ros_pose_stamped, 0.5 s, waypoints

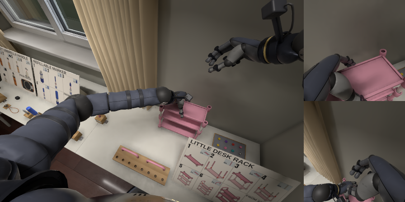R 502 -113 567, 0 59 -81, 100 0 0, 24, tips 15 27 124, 24 66 125, 6 66 125, -10 40 66, -21 39 59. L 553 -88 242, -11 -42 -90, -97 25 0, 91, tips 15 8 124, 23 -98 126, 6 -98 126, -10 -43 56, -22 -42 51. Base. Camera 123 13 846, 59 10 -80, 18 -98 0
right_pose: {position: {x: 0.5017, y: -0.1128, z: 0.5668}, orientation: {x: -0.673, y: -0.671, z: -0.220, w: 0.220}}
right_gripper: {position: 0.0238}
right_thumb: {thumb_x: 0.0146, thumb_y: 0.0271, thumb_z: 0.1239}
right_index: {index_x: 0.0237, index_y: 0.0661, index_z: 0.1251}
right_middle: {middle_x: 0.0059, middle_y: 0.0658, middle_z: 0.1250}
right_ring: {ring_x: -0.0095, ring_y: 0.0401, ring_z: 0.0663}
right_little: {little_x: -0.0213, little_y: 0.0385, little_z: 0.0595}
left_pose: {position: {x: 0.5526, y: -0.0885, z: 0.2416}, orientation: {x: 0.596, y: -0.771, z: 0.137, w: 0.176}}
left_gripper: {position: 0.0906}
left_thumb: {thumb_x: 0.0151, thumb_y: 0.0077, thumb_z: 0.1244}
left_index: {index_x: 0.0234, index_y: -0.0978, index_z: 0.1257}
left_middle: {middle_x: 0.0065, middle_y: -0.0981, middle_z: 0.1256}
left_ring: {ring_x: -0.0100, ring_y: -0.0426, ring_z: 0.0558}
left_little: {little_x: -0.0219, little_y: -0.0422, little_z: 0.0508}
base: {forward: 0.0000, left: 0.0000, turn_left: 0.000}

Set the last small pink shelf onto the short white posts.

right_pose: {position: {x: 0.5013, y: -0.1129, z: 0.5670}, orientation: {x: -0.673, y: -0.671, z: -0.220, w: 0.220}}
right_gripper: {position: 0.0239}
right_thumb: {thumb_x: 0.0147, thumb_y: 0.0271, thumb_z: 0.1239}
right_index: {index_x: 0.0237, index_y: 0.0656, index_z: 0.1250}
right_ring: {ring_x: -0.0096, ring_y: 0.0400, ring_z: 0.0662}
right_little: {little_x: -0.0208, little_y: 0.0386, little_z: 0.0589}
left_pose: {position: {x: 0.5521, y: -0.0884, z: 0.2420}, orientation: {x: 0.596, y: -0.771, z: 0.137, w: 0.176}}
left_gripper: {position: 0.0954}
left_thumb: {thumb_x: 0.0149, thumb_y: 0.0117, thumb_z: 0.1231}
left_index: {index_x: 0.0236, index_y: -0.1037, index_z: 0.1245}
left_middle: {middle_x: 0.0065, middle_y: -0.1041, middle_z: 0.1256}
left_ring: {ring_x: -0.0101, ring_y: -0.0428, ring_z: 0.0556}
left_little: {little_x: -0.0214, little_y: -0.0418, little_z: 0.0511}
base: {forward: -0.0001, left: 0.0000, turn_left: 0.000}
